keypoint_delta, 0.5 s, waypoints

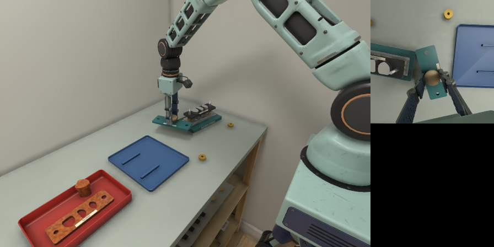R -51 422 748, 0 100 0, -37 0 -93, 41. Base. Camera 514, 1 52 86, 100 -1 0

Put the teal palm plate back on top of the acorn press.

R567438564466501495534500505 B500500500
